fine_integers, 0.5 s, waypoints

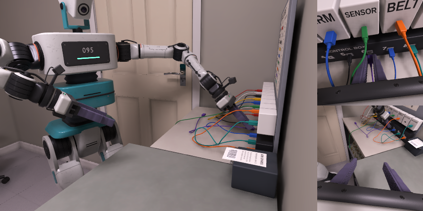R 400 -81 966, 18 82 -54, 98 -21 0, 80. L 664 448 853, 67 24 -70, 34 -94 0, 16. Base. Camera 1013 -391 1193, -71 64 -27, 68 73 -4
40018,-8130,96619,-18111,-14644,-9916,7965,66373,44798,85285,-27404,-4833,-11416,1590,0,0,0

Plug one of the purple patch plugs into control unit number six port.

40024,-8127,96619,-18111,-14645,-9916,7965,67545,45197,85374,-27412,-4812,-11412,17,-14,-5,2
